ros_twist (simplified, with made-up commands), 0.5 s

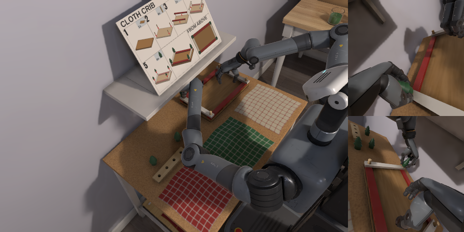R 574 -282 93, 0 0 -100, 79 62 1, 56, tips 17 10 123, 27 83 125, 6 83 125, -13 40 66. L 706 -80 73, 5 -3 -100, -78 62 -6, 19, tips 17 -28 123, 25 -63 125, 6 -64 125, -14 -43 56. Base. Camera 15 584 1058, 49 -41 -77, -72 -69 -9

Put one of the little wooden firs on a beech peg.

right_twist: {linear: {x: 0.000, y: 0.000, z: 0.000}, angular: {x: 0.00, y: 0.00, z: 0.00}}
right_gripper: {position: 0.056}
right_thumb: {thumb_x: 0.000, thumb_y: 0.000, thumb_z: 0.000}
right_index: {index_x: 0.000, index_y: 0.000, index_z: 0.000}
right_middle: {middle_x: 0.000, middle_y: 0.000, middle_z: 0.000}
right_ring: {ring_x: 0.000, ring_y: 0.000, ring_z: 0.000}
left_twist: {linear: {x: 0.000, y: -0.001, z: -0.017}, angular: {x: 0.00, y: 0.00, z: 0.00}}
left_gripper: {position: 0.004}
left_thumb: {thumb_x: 0.000, thumb_y: 0.000, thumb_z: 0.000}
left_index: {index_x: 0.000, index_y: 0.000, index_z: 0.000}
left_middle: {middle_x: 0.000, middle_y: 0.000, middle_z: 0.000}
left_ring: {ring_x: 0.000, ring_y: 0.000, ring_z: 0.000}
cmd_vel: {linear: {x: 0.000, y: 0.000}, angular: {z: 0.000}}
